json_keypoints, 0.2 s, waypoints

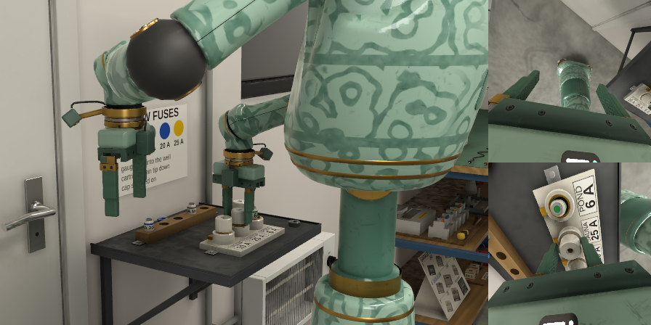R 288 -276 957, 1 0 -100, -93 38 -1, 43. L 386 143 1096, 0 0 -100, 0 -100 0, 110. Base. Camera -5 1125 1369, 19 -96 -20, -98 -20 1
{"right": {"points": [287.5, -275.2, 1076.8, 317.7, -287.5, 957.1, 258.9, -263.7, 956.6]}, "left": {"points": [386.3, 143.3, 1215.9, 386.2, 78.4, 1095.9, 386.1, 208.4, 1095.9]}, "base": [0.0, 0.0, 0.000]}

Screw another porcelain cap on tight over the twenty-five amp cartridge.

{"right": {"points": [288.3, -274.5, 1076.6, 319.3, -270.6, 956.5, 257.3, -279.3, 956.6]}, "left": {"points": [386.6, 143.2, 1216.0, 386.6, 78.2, 1096.0, 386.4, 208.2, 1096.0]}, "base": [-0.1, 0.3, 0.000]}
